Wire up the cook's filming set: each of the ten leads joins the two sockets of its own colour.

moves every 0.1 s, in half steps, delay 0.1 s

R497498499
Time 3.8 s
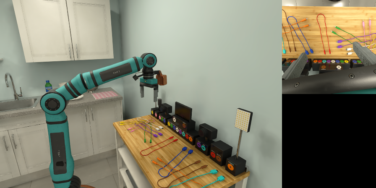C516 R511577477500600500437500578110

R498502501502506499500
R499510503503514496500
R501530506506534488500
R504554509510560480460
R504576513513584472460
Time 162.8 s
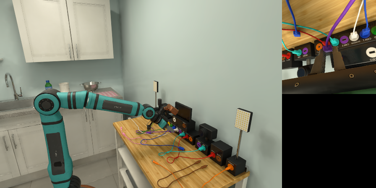C516 R552637488572567518474501597018

R539542563509474482500
R536542543508484480500
R527536525507494483500
R518526509505498487500
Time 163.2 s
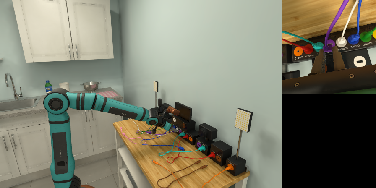C516 R559644500574558534458500591018

R510514502503500492500
R503506501
hold
hold
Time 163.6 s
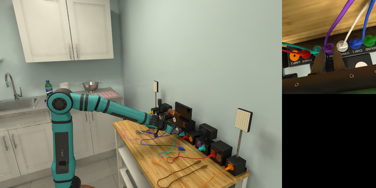C516 R562647501577553536457501590018

hold
hold
R501496502502500499500
R506496504503500501500
R512496507
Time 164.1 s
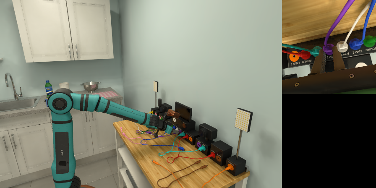C516 R562648501577553536457501590018

R515498508
R518498509
R518496509
R519496511
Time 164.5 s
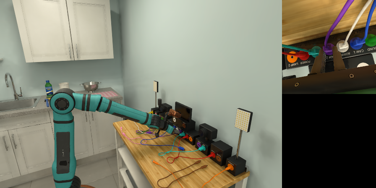C516 R564648502576553536457499590018

R524496513
hold
hold
R522496514
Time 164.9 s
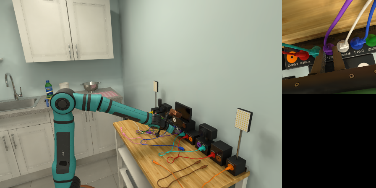C516 R565648502575555536457499590018

hold
hold
hold
R501496502
R496496500
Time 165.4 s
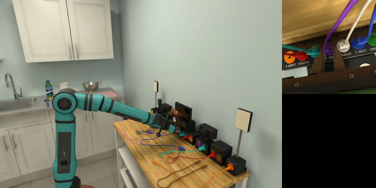C516 R567648503576554536458499591018

hold
hold
hold
hold
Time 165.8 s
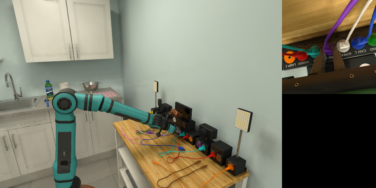C516 R567648503577553536458500591018

R493494499
hold
R491494500
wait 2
R493494499500500500510
R496494500500500500508
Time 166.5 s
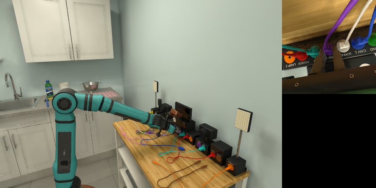C516 R567648503577553536458500591018

hold
hold
hold
hold
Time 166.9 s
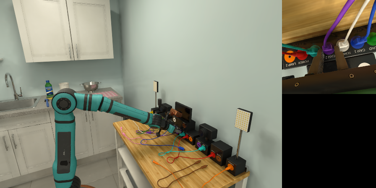C516 R566647503577553536458500591026

hold
hold
hold
R500500500
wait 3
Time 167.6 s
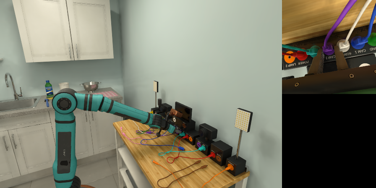C516 R567648503577553536458500591026

hold
R490484498498498505500
R482470495495498509500
R472454489492500515500
R466446485491502518500
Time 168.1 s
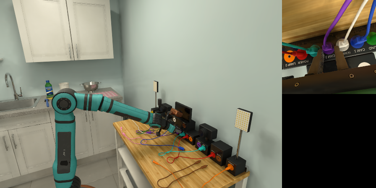C516 R566646503575555536457499590026

R451452490491506518500
R430468503492512515500
R406482517494520512500
R384492527495526509500
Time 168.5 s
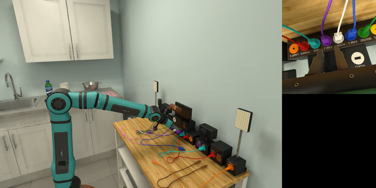C516 R559639502570564532459499591026

R370496534495528509500
R356500538497532508500
R348502540497534508500
R342514541499536503500
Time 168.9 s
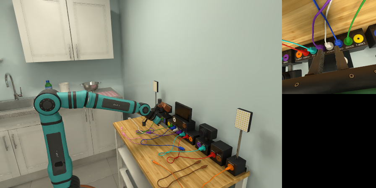C516 R539639508570568520473500596026

R346526539499534498500
R371540531502528490500
R405546524502522486500
R446540513502512486500
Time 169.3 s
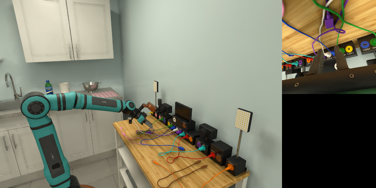C516 R515642515573568506492500600026

R474530506
hold
hold
hold
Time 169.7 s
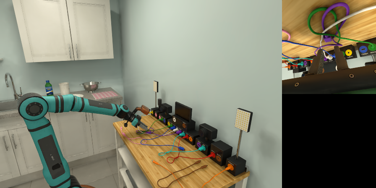C516 R509648517578563502497500600026

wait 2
R500500500
R504510500500502500500
R510520502
R512530501
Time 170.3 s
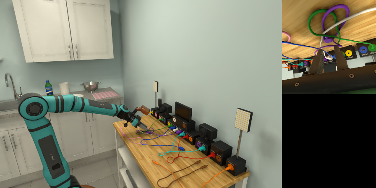C516 R509649517578563502497500600026

R512534501499502498500
R509530500
R509520500
R509510500
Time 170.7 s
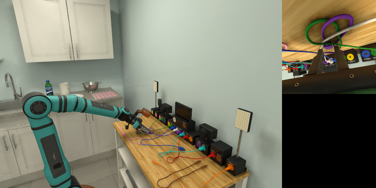C516 R511654517578563501498500600026

R511504499
hold
hold
hold
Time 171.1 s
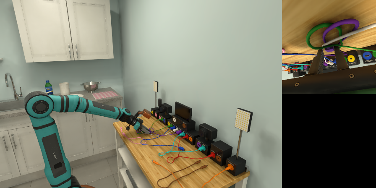C516 R512656517578563501499500600026

R499498498502500499484
hold
hold
hold
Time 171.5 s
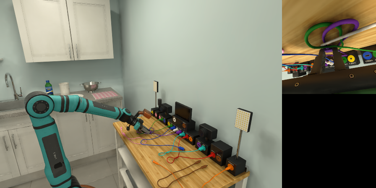C516 R513656517578562501498500600018

hold
hold
R499498498500502500500
R494496492500512500500
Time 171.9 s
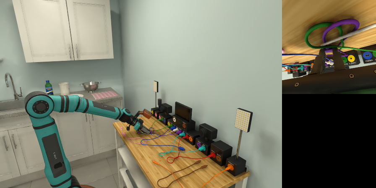C516 R513656517578562501498500600018

R489492486498526501500
R483482470498546501500
R481474456498562501500
R484460439500572500500
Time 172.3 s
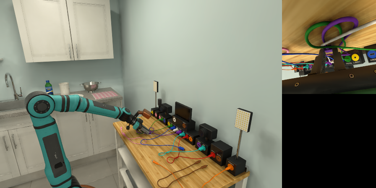C516 R511655515578563492510500600018

R490452429500572500500
R501450420498562501500
R509456413496550502500
R519462411497538499500
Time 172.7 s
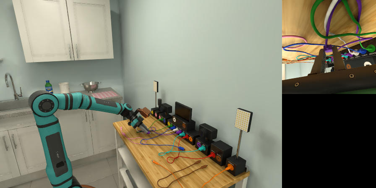C516 R510649505569563465546499589018

R525466410497528499500
R527470409499524498500
R530472410500520500500
R531472412500518500500
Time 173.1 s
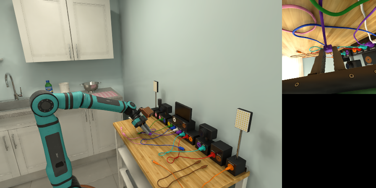C516 R513643491561563452562500579018

R532474414498514501500
R536478414497502499500
R541480416499488498500
R544482416499478498500
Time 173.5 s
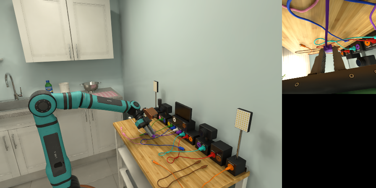C516 R518639477557563447568501573018

R547484417502472499500
R548484419500470500500
R548486421499468498500
R545486427499470498500
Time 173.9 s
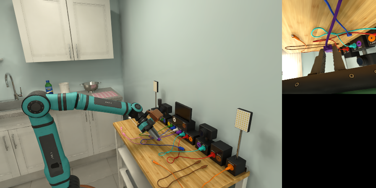C516 R525637463563563455558501582018

R538486435501472497500
R527488454501480497500
R516492470
R506494486499494498500
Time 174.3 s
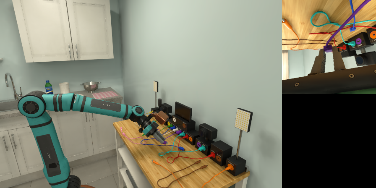C516 R532636452569563465545500590018

hold
hold
hold
hold
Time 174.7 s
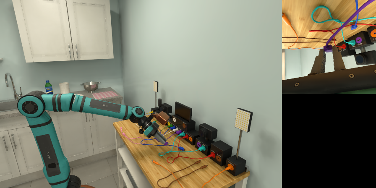C516 R533635450571562467542500591018

hold
hold
hold
R500484500503500507500
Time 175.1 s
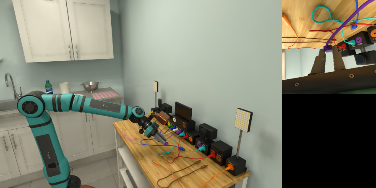C516 R533635450571562467542500591018

R501468497506498513500
R506456490507492519500
R513456480507484519500
R525472465504468513500
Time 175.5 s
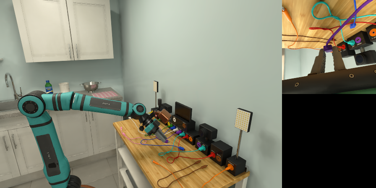C516 R534631450567568470540501592018

R537488453503456505500
R544504443501448502500
R546508440501448502500
R545510442502448504500
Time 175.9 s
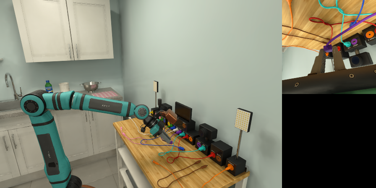C516 R539630443568572487518500598018

R545510445500448500500
R546512449500448496500
R550514451502448490500
R558516454504448485500
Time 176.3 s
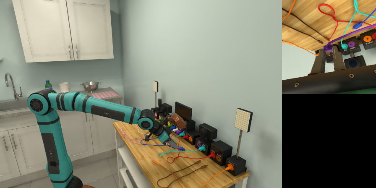C516 R547632434568573507489500599018

R568518461505448482500
R582520489507456481500
R593520531506468484500
R589520583504480489500
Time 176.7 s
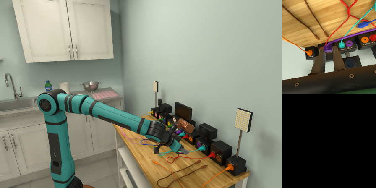C516 R558635428570566528463499593018

R577518623
R563520643
R555526642
R550538612
